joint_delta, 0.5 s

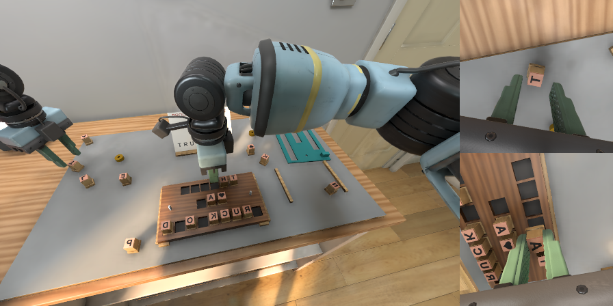R joints 131 8 -91 94 99 -90 -15, 455 40 900, 0 0 -100, 98 20 0, 17. L joints 148 65 -118 92 -79 86 101, 522 442 884, -1 0 -100, 97 -23 -1, 34. Torso joints 324. Base. Head 0 47. Camera 220 0 1224, 68 0 -73, 0 -100 0

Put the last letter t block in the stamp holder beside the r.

R478499486504477516504483 L477507496507486473509500 E500500
